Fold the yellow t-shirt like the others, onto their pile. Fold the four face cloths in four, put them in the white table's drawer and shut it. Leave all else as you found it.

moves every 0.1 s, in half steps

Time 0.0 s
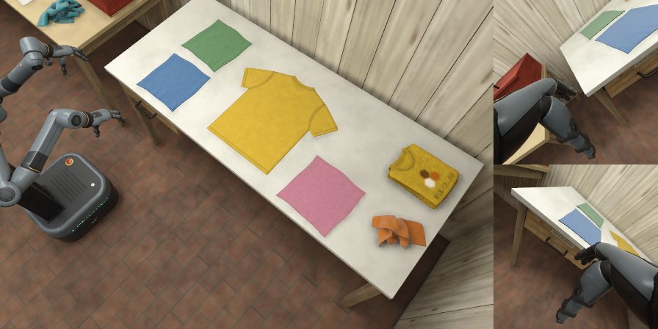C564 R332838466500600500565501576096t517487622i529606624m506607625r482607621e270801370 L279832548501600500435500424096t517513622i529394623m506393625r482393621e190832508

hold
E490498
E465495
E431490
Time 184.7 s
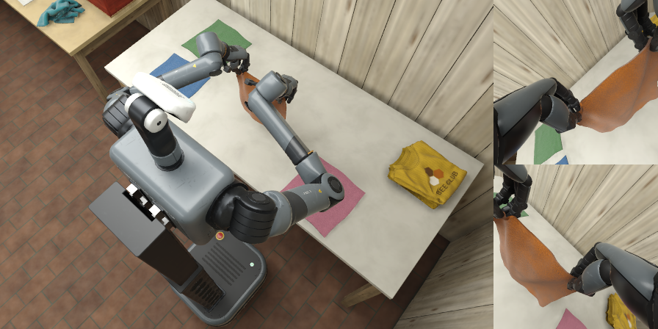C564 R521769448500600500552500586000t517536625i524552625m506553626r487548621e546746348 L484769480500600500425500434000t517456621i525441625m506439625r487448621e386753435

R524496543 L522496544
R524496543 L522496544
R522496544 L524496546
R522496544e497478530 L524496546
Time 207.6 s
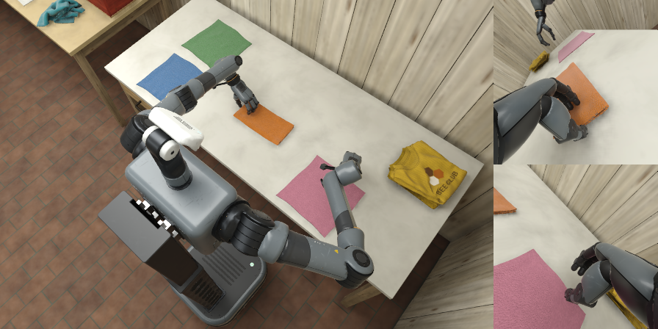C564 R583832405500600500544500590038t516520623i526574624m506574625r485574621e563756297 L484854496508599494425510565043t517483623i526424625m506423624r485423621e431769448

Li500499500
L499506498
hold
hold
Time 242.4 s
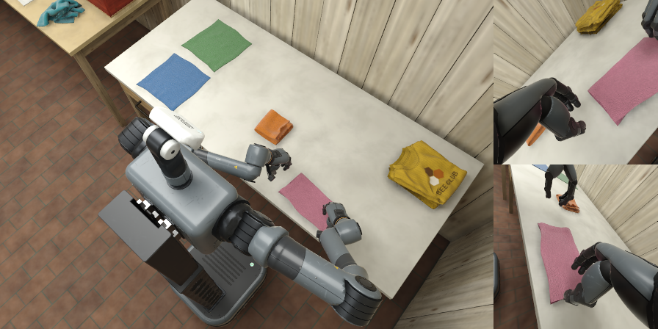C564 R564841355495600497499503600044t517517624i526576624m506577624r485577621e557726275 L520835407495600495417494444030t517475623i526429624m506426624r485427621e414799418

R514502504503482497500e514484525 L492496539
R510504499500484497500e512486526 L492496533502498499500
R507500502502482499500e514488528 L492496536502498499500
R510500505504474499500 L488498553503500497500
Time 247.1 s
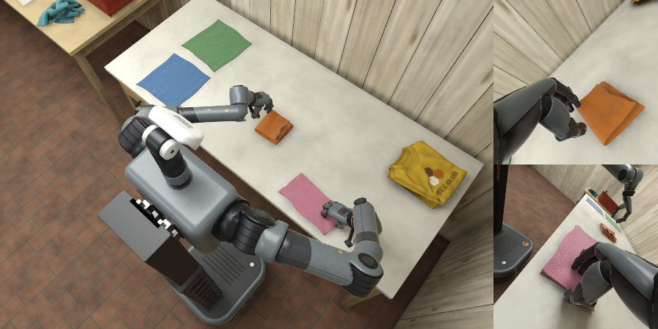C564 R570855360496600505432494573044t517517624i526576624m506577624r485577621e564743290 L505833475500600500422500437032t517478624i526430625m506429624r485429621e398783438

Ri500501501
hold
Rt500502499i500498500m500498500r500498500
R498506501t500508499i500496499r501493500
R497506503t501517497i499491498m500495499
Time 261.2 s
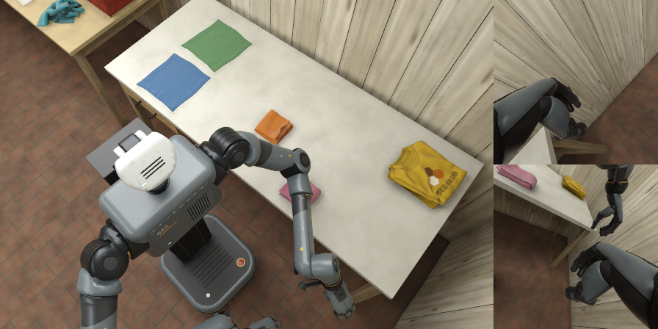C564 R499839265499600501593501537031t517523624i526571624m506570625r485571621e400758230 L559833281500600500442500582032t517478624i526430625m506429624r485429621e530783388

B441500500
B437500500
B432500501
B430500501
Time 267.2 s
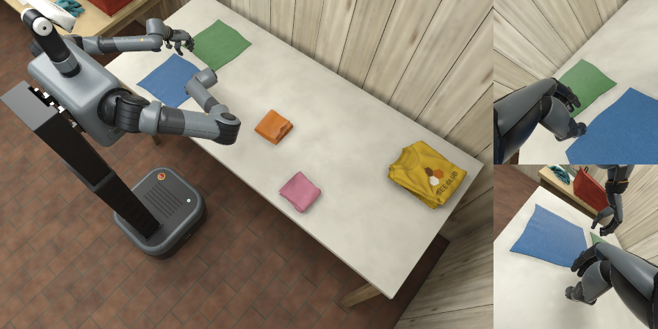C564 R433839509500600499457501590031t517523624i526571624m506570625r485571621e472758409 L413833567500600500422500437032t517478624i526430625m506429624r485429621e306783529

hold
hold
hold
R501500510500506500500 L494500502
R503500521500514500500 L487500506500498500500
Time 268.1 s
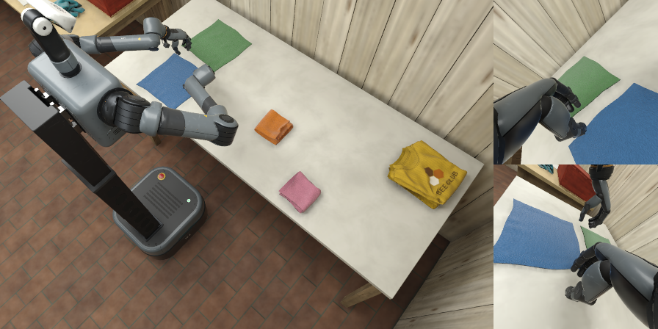C564 R434839516499600499474501597031t517523624i526571624m506570625r485571621e469765412 L408833569500600500423500436032t517478624i526430625m506429624r485429621e302782529

R500504540500530500500 L476508513500496500500
R500504540500530500500 L476510513500496500500
R499504541502532499500 L476512513500496500500
R496506541502532499500 L475514511500496500500
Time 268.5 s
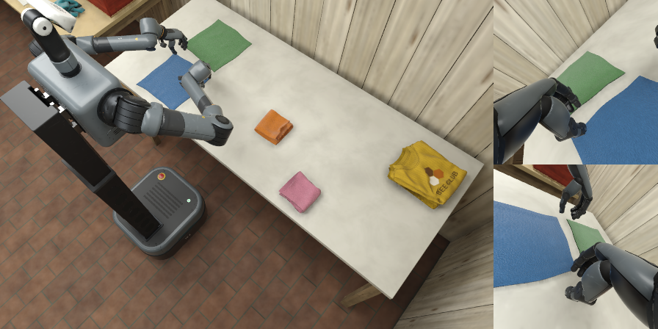C564 R434840525499600499496501600031t517523624i526571624m506570625r485571621e463773417 L403836572500600500425500434032t517478624i526430625m506429624r485429621e299782528

R494508542502534499500 L475514511500496500500
R494510539500534500500 L478514511
R492510536500532500500 L478518511500498500500
R492512533502530499500 L478520508
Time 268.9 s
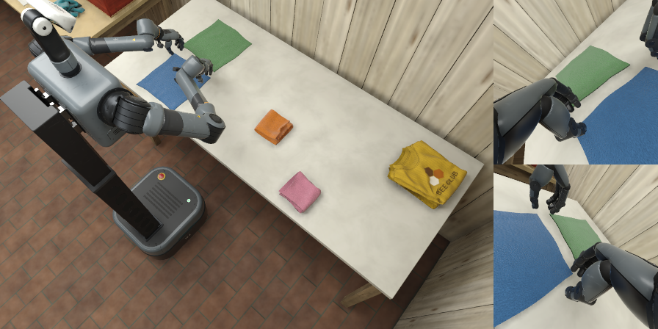C564 R432841534499600499521501598031t517523624i526571624m506570625r485571621e455781425 L398839575500600500427500432032t517478624i526430625m506429624r485429621e296782526

R491518532502530499500 L481524506
R491522529499528498500 L483526504
R490524525499524498500e468512533 L485526505
R491522523500522500500 L485526505
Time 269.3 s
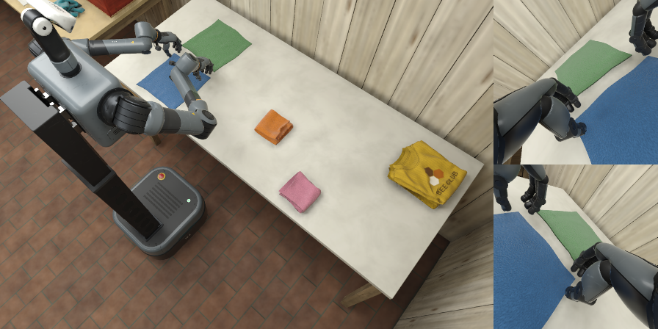C564 R430846541500600499541500591031t517523624i526571624m506570625r485571621e447785432 L395844576500600500427500432032t517478624i526430625m506429624r485429621e294782525

R493520519500520500500 L488524505
R493516514500516500500 L491520502
R495510507500510500500 L496510501
L499504498
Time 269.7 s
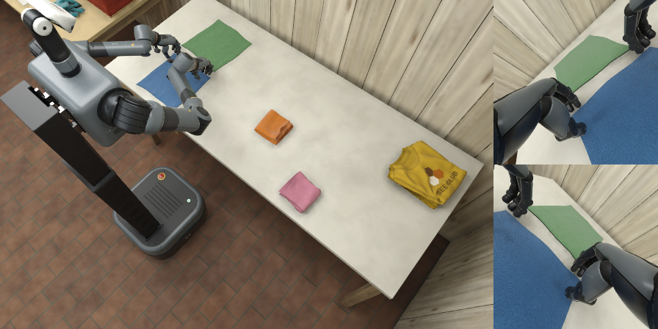C564 R429849544500600499552501586031t517523624i526571624m506570625r485571621e442787437 L393849577500600500427500432032t517478624i526430625m506429624r485429621e294783524

hold
hold
R500508500 L500508500
R498518501502498499500 L500516500
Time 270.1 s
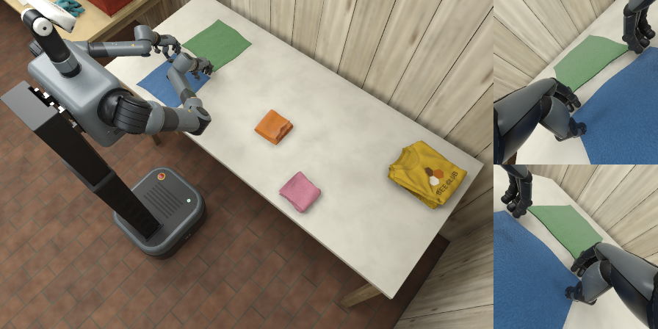C564 R429850544500600499552501586031t517523624i526571624m506570625r485571621e441787437 L393849576500600500427500432032t517478624i526430625m506429624r485429621e294783524

R497522503 L502520499
R497520500 L502520499
R499512498 L500512500
hold
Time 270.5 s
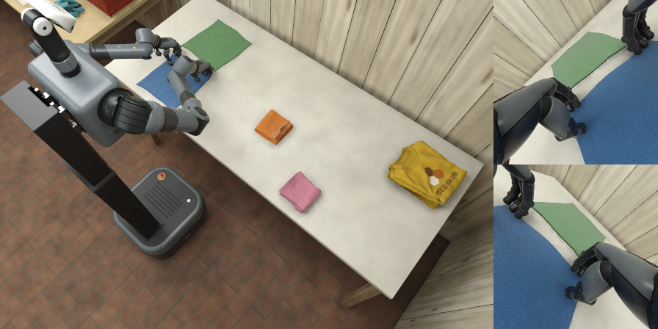C564 R429854544500600500551500586031t517523624i526571624m506570625r485571621e440788437 L393853576500600500427500432032t517478624i526430625m506429624r485429621e295785523

hold
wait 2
R500502500 L500502500
R500504500 L499504498
R500506500 L499506498
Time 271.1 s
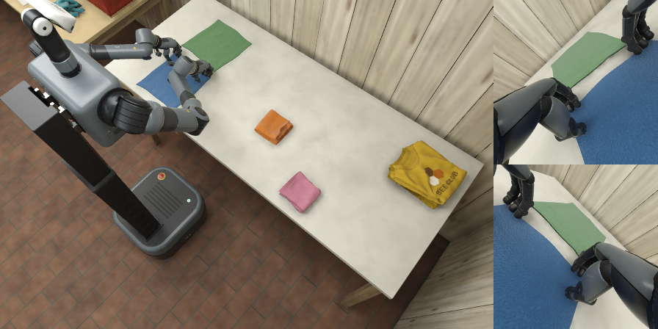C564 R429854544500600500551500586031t517523624i526571624m506570625r485571621e440788437 L393854576500600500427500432032t517478624i526430625m506429624r485429621e295785523

R500508500 L500508500
R500510500 L500508500
Rm500501500 L500508500t500499500
R500508500 Li500499500
L500508500
Ri500500501 Lm500500501
hold
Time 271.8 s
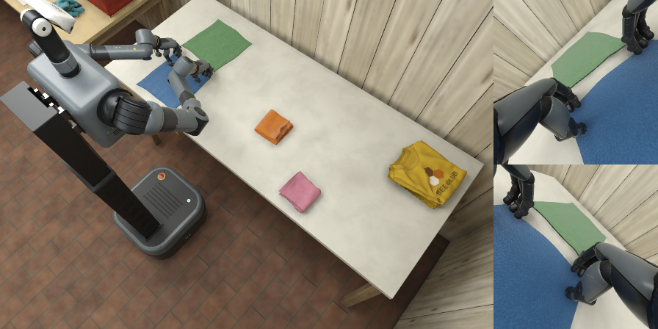C564 R429854544501600500551499586031t517523624i526571625m506570624r485571621e439788437 L393854576501600500427501432031t517478624i526430625m506429624r485429621e296785522

hold
R499508498t501504499i500497499r500495500 L499508498t501496500i500502500m500501500r500504500
R496508495t501511498i499494499m500498500r501493500 L496508495t501487498i499507499m500504499r501506500
R495508494t502521495i499488497m500495499 L495510494t502475493i499513497m500507498
R496508493t503530490i499483495m500491498r500497500 L492508494t504465486i498520493m500511496r500504500
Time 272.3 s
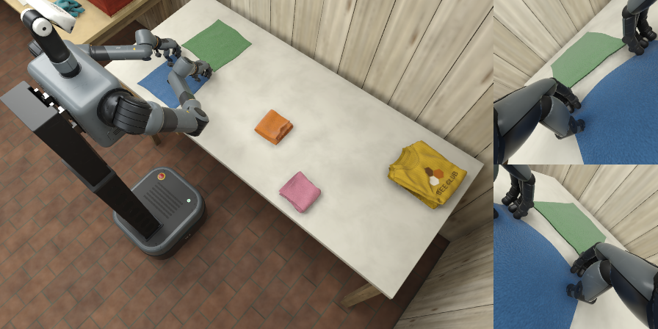C564 R428855544500600501551499586019t517532622i525565624m506569624r486565621e439788437 L393854576501600500427501432016t517467622i525435624m506433624r486434621e295785522

R496508493t504530487i498481494m500489497r500498500 L492508494t504471487i499518494m500511497r500504500
R498506491i499486495m500491498r500497500 L492506494t503482491r500504500
R496506490t503520490i499484494m500493498r500496500 L492506494t503481491i499515495m500506499r500504500
R496508490m500494498r500496500 L489508494t503480490i499516494m500506498r500504500
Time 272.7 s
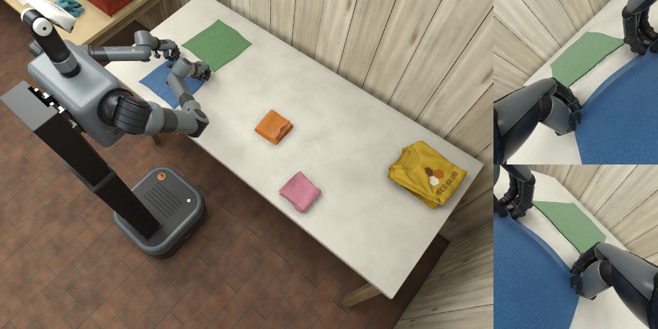C564 R427855543500600501551499586000t518544619i525561623m506561622r486562621e439789435 L392854574501600500427501432000t518456619i525439623m506440622r486438621e294785521

R496508493t503521490i498482494m500493498r500496500 L489508494t503479489i499518494m500507498
R498508491t503521489i498481493m500492498 L491508492t503478489m500508498r500503500
R496510490t503522489i498480493r500498500 L492510494i498519493
R496510490t504523488i498479492m500491497r500498500 L489510494t504476488i498520493m500508497r500503500
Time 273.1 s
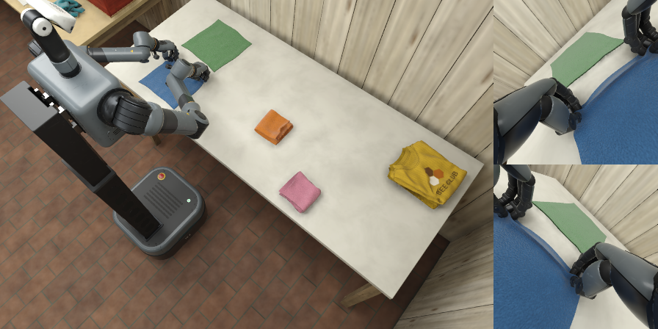C564 R426855541500600501551499586000t518545619i525561624m506560623r486558621e439789434 L391854573501600500427501432000t518456620i525440623m506441623r486442621e292785520

R498510491r500498500 L489510494500500503500m500509496
Rt504524487i498478491r500498500 Lt504475487i498521492m500509497r500502500
Rm500491496r500498500 Lr500502500
R502510496 Lt504474486i498522491m500510496
hold
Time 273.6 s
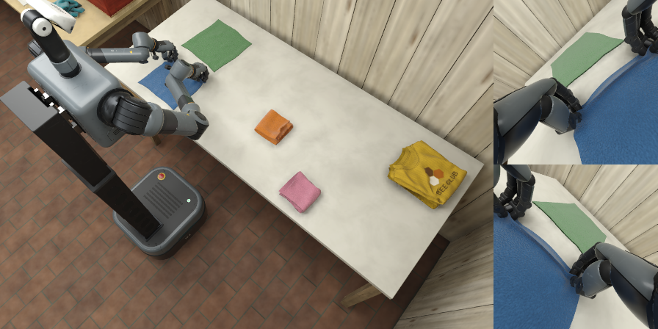C564 R425855540500600501551499586000t518545620i525561624m506559623r487555621e439790434 L390854572501600501427501432000t518457620i525440624m506442623r487446621e292785520

Rt504525487 Lr500501500
hold
Rm500490496 Lt504473486
Rt504525486i498477491r500499500 Li498522491
R502504496500500500500 L493506498t504473485m500510496
R499494493500500497500 L492494497503500500500r500501500
R496480493502502496500t504526486i498476490m500489496r500499500 L491482492504500499500t504472485i498523490
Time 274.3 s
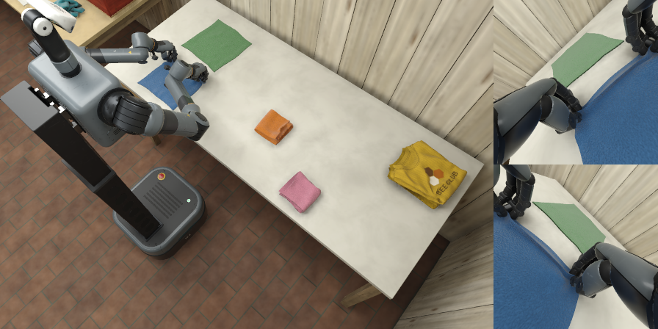C564 R425854540502600502551498586000t518545620i525561625m506559624r487554621e440790433 L389853572502600502427502432000t518457621i525440625m506443624r487447621e290785519

R494468490503502495500 L489470491506498498500m500510496
R491462487508502493500r500499500 L487462488508500493500i498523490r500501500
R488462484509500492500t504527485m500489495r500499500 L484460485509500492500i498524490
R483462480508500491500i498476490 L481460482509500492500m500511495r500501500
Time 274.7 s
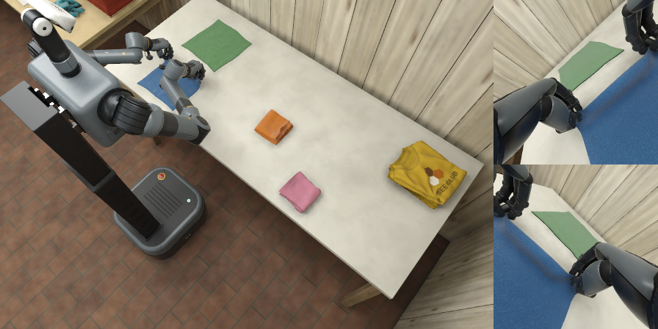C564 R422845537506599508551490585000t517545620i525560625m506558624r487553621e441791429 L386845569506600508428510432000t517457621i525440625m506443624r487448621e284784516

R480460477508500491500 L479460479509500492500t504471484
R478462474511500491500e507502478 L475464474511500491500r500501500
R474466470512500490500t505528485i498476489r500499500e506502476 L472466471511500491500i498524489
R470474465512500490500e500506476 L470472468513500491500m500511495
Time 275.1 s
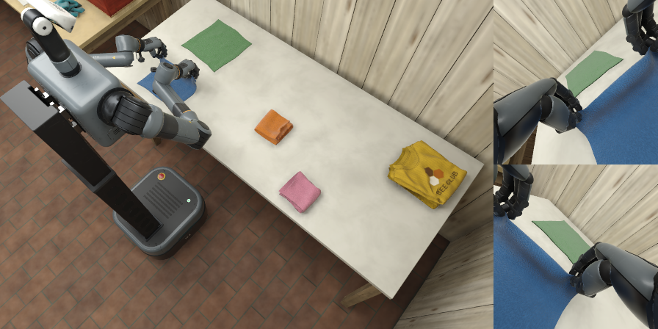C564 R417837531514598516550480584000t517545621i525560625m506558624r487552621e442791424 L381837564513598515429520433000t517457621i525440625m506443624r487449621e276782508

R467480465511500488500 L467480465513500491500
R467488465511500488500i498475489 L464490462512500490500
R466498464512500490500m500488495 L466498464512500490500
R467508465512500490500 L469506464512500490500
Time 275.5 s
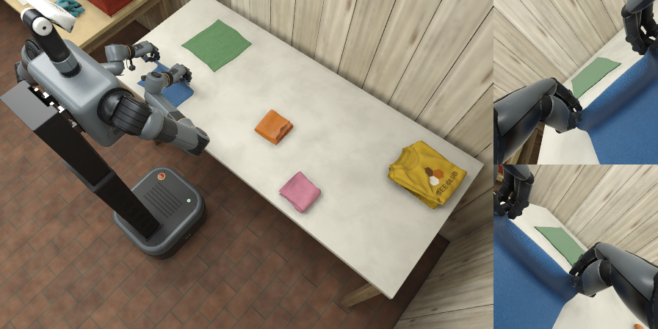C564 R410835524521595525548468582000t517545621i525560626m506558625r487552621e440794418 L374835556520595525431532435000t517456621i525440625m506443624r487449621e268782494

R470516465511500488500 L470514465512500490500i498525489
R472522468509500489500r500499500e493508485 L472522468512502490500
R475526474511500491500t505528484 L474528473512502490500
R479532479511500491500 L477532477511500491500
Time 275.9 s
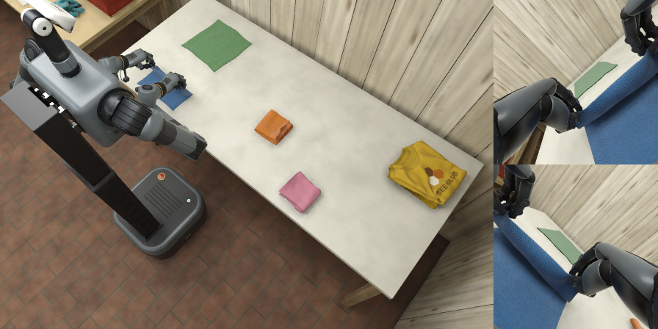C564 R405840518529590532545458578000t517545621i525561626m506558625r487551621e438796415 L369839550528590533433542439000t517456621i525440625m506444624r487449621e268785473

R482536479509500492500 L480536480509500492500
R487536482509500492500 L486536483509500492500r500501500
R488534486508500493500 L488534486509500492500
R492532491508500493500 L491532489508500493500t505471484
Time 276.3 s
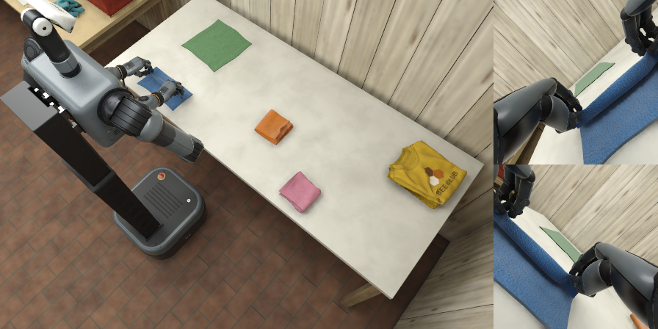C564 R402847515533586538543450575000t517545621i525561626m506558625r487551621e435798413 L366847547533586539436550442000t517456621i525440625m506444624r487450621e278790454

R493528492506500495500 L492528494506500495500
R496520495505500496500 L495520497505500496500
R497510497 L497510497
hold
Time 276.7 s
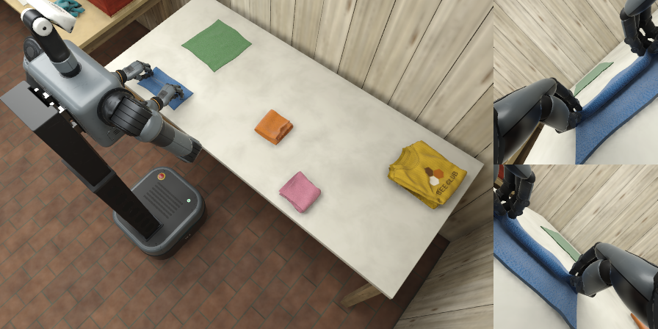C564 R401850514536584541542447574000t517545621i525560626m506558625r487551621e433799413 L365850546535584541437553444000t517456621i525440625m506444624r487450621e286791447

hold
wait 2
Rt504524487i498477490m500490495r500502500 Lt504475487i498522491m500509496r500498500
Rt502507496i499490495m500499497r499509501 Lt502492496i499509496m500500498r499491501
Rt500486502i501505498m500509499r499513500 Lt500513502i501495499m500490500r499484501
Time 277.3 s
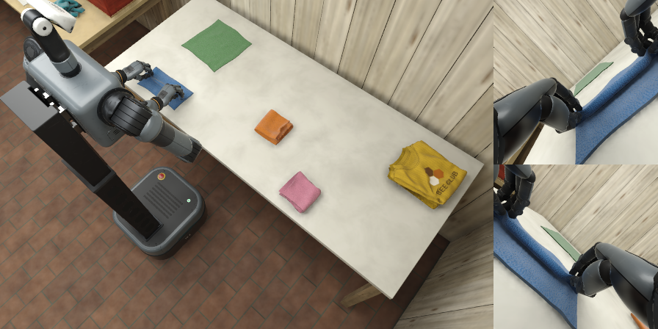C564 R401850514535584540542447574000t517545620i525561625m506560624r487556621e433799413 L365850546535584541437553443000t517457621i525440625m506442624r487445621e286791447

Rt500478503i501510499m500512500r498517500 Lt500521502i501489499m500486500r498482501
Rt500475504i501511500m500512501r499511500 Lt500523503i501488500m500487501r499488499
Rt499485502i501508501m500506501r499508500 L500500500t500514501i501492500m500493500r499494499
Rt499495500i500502500 Lt500504501m500498500
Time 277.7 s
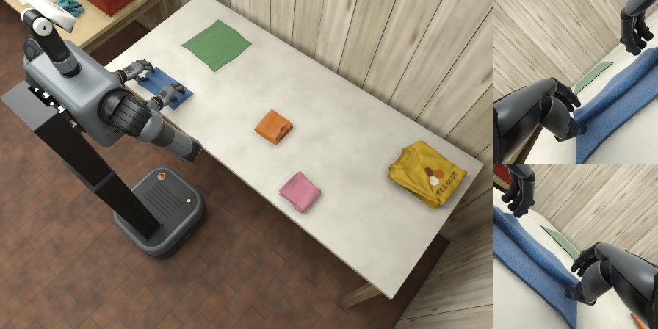C564 R401850514536584540542447574033t517522624i526571625m506571625r485570621e433799413 L365850546535584541437553443033t517478623i526429625m506428625r485430621e286791447

Rm500499500 Lm500501500r500499500
R501500502497500503500t500509500i499495500m500494500r500495500 L501500502497500503500t500492500i499506500m500506500r500505500
R501498502491500508500t500506500i499490500m500489500r501492500 L501498502491500508500t500493500i499511500m500511500
R501496502486500512500t501506499i500498500m500498499r500495500e510496499 L503496503485500510500t500493499i500502500m500501500
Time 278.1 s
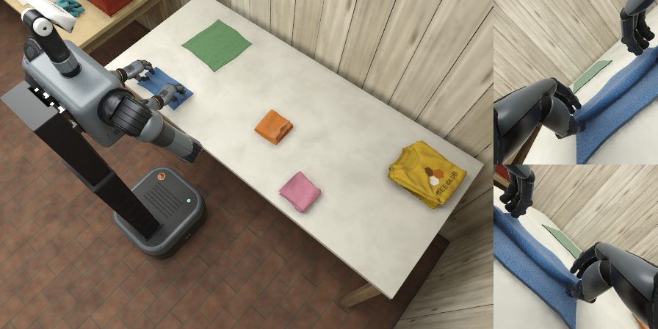C564 R401850514533586538543450575023t517527624i525567625m506566625r486567621e433799413 L365850546532587538436550442022t517473624i525434625m506434625r486433621e282791451

R500496503483500514500t500498500m500502500r500501500 L501494504484500512500t500502500m500498500r500499500
R502494506480500517500t500493500i501508500m500508500r499507500 L501494504482500516500t500507500i501492500m500492500r499494500e424466617
R504494505479500518500t500489500i501510500m500511500r499511500 L503494503479500518500t500512500i501490500m500490500r499489500
R504496505477500520500t500494500i500505500m500505500r499506500 L504496505476500521500t500505500i500496500m500496500r500495500
